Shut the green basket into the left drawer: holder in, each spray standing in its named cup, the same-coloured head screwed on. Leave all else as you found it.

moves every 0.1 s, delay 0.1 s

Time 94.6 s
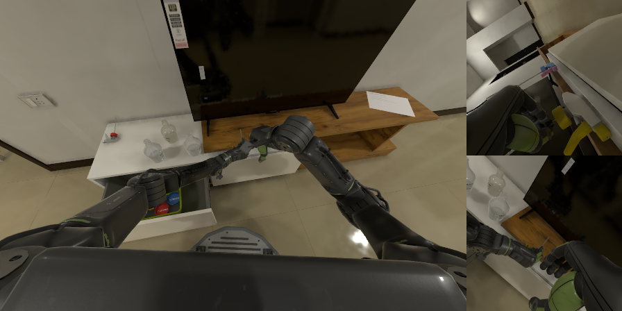C556 R522612331500600500469500595046t515516624i521577625m504577626r487578622l472580609e586607280 L512662380517518597401501517000t516460623i521450625m504453624r488453621l473451609e439607293

L502483486497500496500r500501499
L503480477495500492500m500503498
L505478467493500487500e475512478
L506477460490500483500
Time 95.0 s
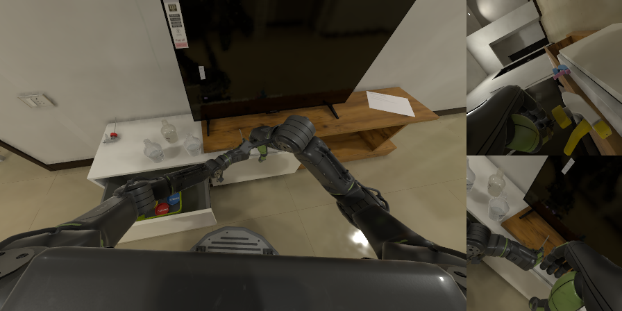C556 R522612330500600500469500595046t515516624i521577625m504577626r487578622l472580609e586607280 L514654370519524595402514516000t516459623i521450625m504453624r488453621l473451609e428611285

L506478457488500481500
L505479460487500479500
L503482468486500477500l499500500
L500486477485501476500
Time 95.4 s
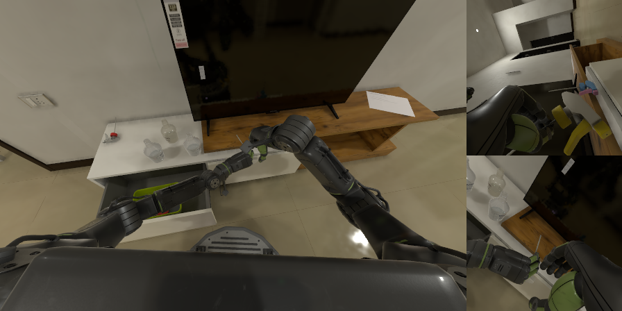C555 R522612331500600500469500595046t515516624i521577625m504577626r487578622l472580609e586607281 L516647354526534590410541511000t516459623i521450625m504453624r488453621l473451609e422616275

L496490486485501475500
L494491492484500474500
L494492494483500473500e493492507
L493492495483500473500
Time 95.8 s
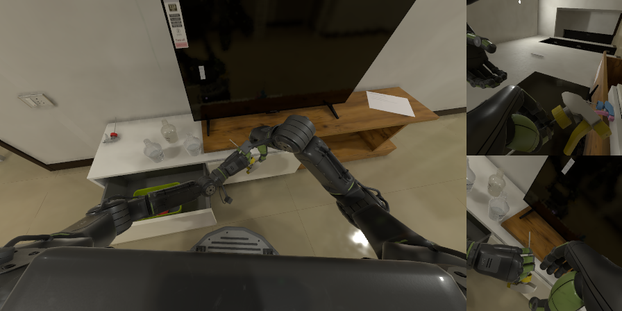C555 R522612331500600500469500595046t515516624i521577625m504577626r487578622l472580609e586607281 L515642348544541580436577495000t516459623i521450625m504453624r488453621l472451609e415613276

R499499500500499500500 L493492496483500473500
R499498500500497500500 L493493495483500473500
R497496500500492500500 L493493495483500473500
R494493501500485500500 L494493495483500474500t500484493r500501500l501501500
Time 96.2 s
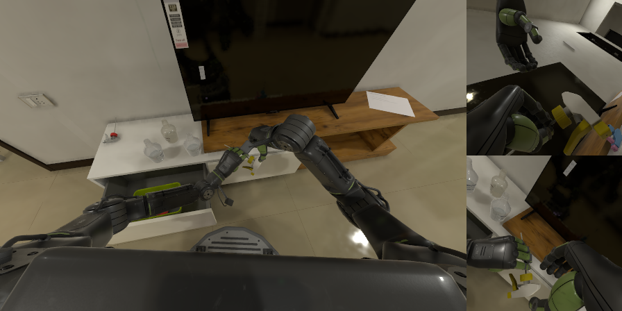C555 R521612331500600500466500594046t515516624i521577625m504577626r487578622l472580609e586607281 L512640346559540571467591476000t516459623i521450625m504453624r488453621l472451609e414613276

R492490502500479500500 L494493495483500473500
R489488503500473500500 L494493495483500473500e501503496
R488486504500470500500 L493494494483500474500
R487486504500469501500 L493493495483500474500
